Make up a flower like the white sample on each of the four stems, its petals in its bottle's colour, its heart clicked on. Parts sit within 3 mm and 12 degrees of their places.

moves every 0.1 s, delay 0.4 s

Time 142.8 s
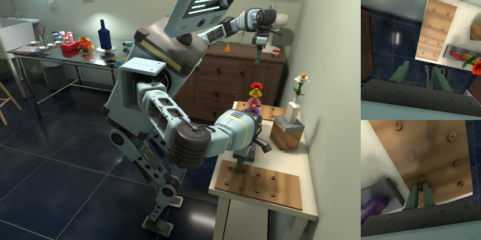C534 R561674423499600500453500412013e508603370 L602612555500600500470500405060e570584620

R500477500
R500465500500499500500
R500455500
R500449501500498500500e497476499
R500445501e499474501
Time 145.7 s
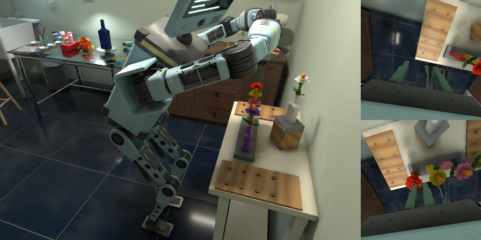C534 R590614502500600499469499405013e550570438 L602612555500600500470500405060e570583620

hold
R497501501
R495502502
R496503501
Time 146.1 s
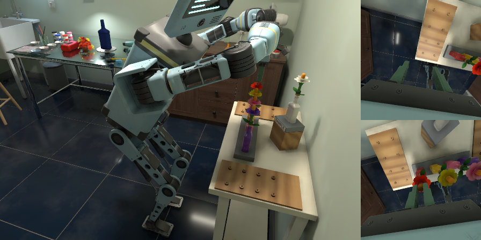C534 R592616505500600500469500405013e551571441 L602612555500600500470500405060e570583620

R499504500
R500505500
R500505500e500499500
R500503500
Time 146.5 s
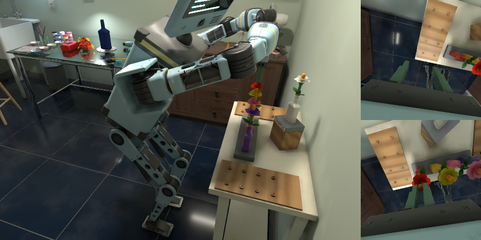C534 R590616505500600500469500405013e551571440 L602612555500600500470500405060e570583620

hold
hold
R500503500
R500506500
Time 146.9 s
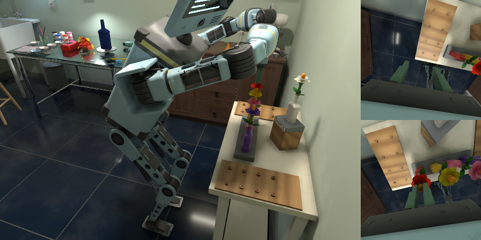C534 R590618505500600500469500405013e551571440 L602612555500600500470500405060e570583620

R500507500
R500506500
R500507500
R500509500
hold
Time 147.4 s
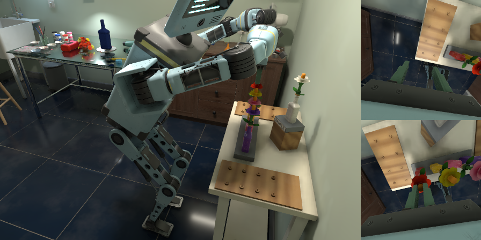C534 R590620505500600500469500405013e551572440 L602612555500600500470500405060e570583620

hold
R500506500
R500504500
R500501500
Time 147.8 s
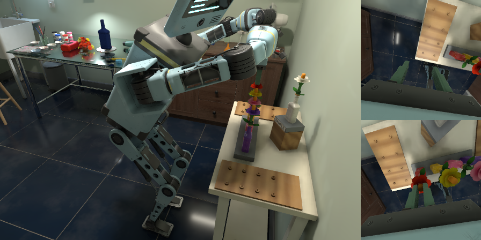C534 R590620505501600500468500405013e551572439 L602612555500600500470500405060e570583620

R500499500
hold
hold
R500499500500500500510
R500499500500500500509
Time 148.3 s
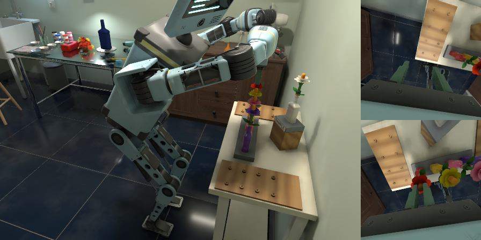C534 R590620505500600500469500405013e551572439 L602612555500600500470500405060e570583620

hold
hold
R500496500
R500488500
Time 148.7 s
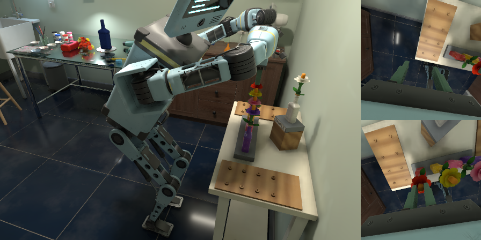C534 R590620505500600500469500405022e551572439 L602612555500600500470500405060e570583620

R497482494500500500538
R492479483
R486482469e491487469
R482489458e488491456
R479494452e485495450
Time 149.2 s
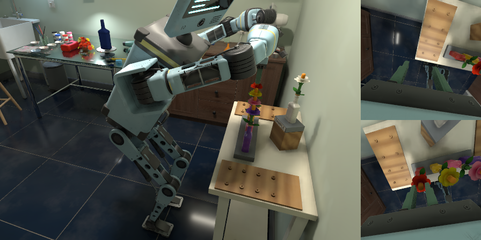C534 R590616505500600500469500405023e550570439 L602612555500600500470500405060e570583620

R478496450
R478498450
R478499450
R478500450
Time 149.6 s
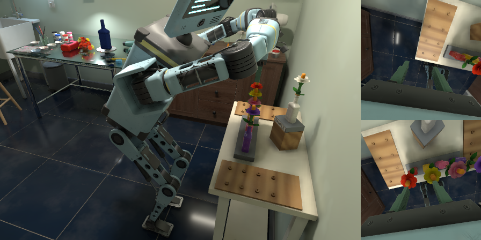C534 R584610490501600500469500405060e545566422 L602612555500600500470500405060e570583620

R478501450500500502500e472506457
R478501450e468506458
R478502451e467507462
R478503450
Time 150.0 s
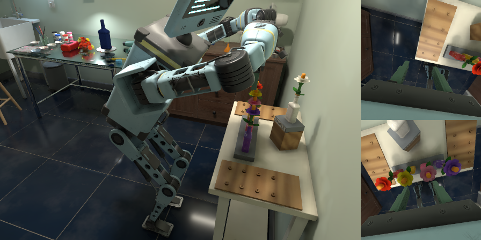C534 R575609469501600500469500405060e536568401 L602612555500600500470500405060e570583620

R478503450
R478502450
R478502450
R480503454
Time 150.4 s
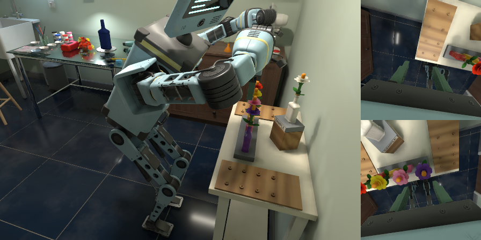C534 R566610447500600500469500405060e522572383 L602612555500600500470500405060e570583620

R482503459e464510482
R486502468e471505488
R490501478
R495500488
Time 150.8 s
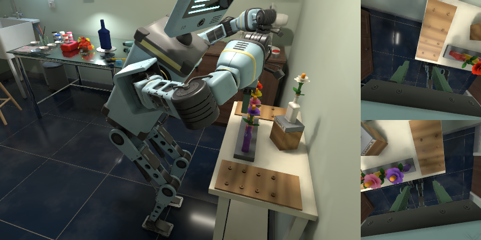C534 R557611426500600500468500405060e505578371 L602612555500600500470500405060e570583620

hold
R500500499
hold
hold
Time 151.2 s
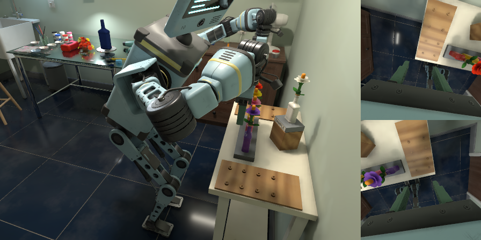C534 R552612413500600499468500405060e496580367 L602612555500600500470500405060e570583620

hold
hold
hold
hold
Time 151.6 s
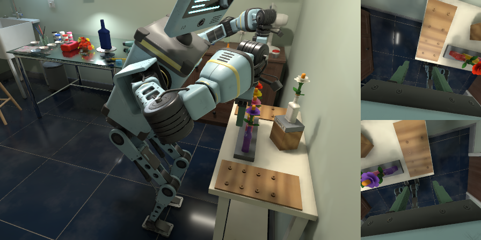C534 R551611413500600499468499405060e495580367 L602612555500600500470500405060e570583620

hold
hold
hold
hold
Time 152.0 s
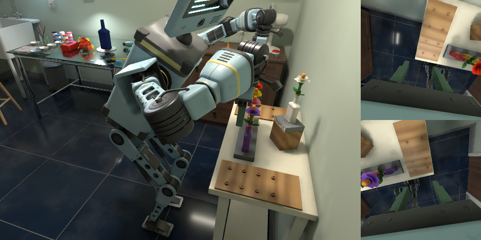C534 R552612413500600499468499405060e495580367 L602612555500600500470500405060e570583620

hold
hold
hold
hold
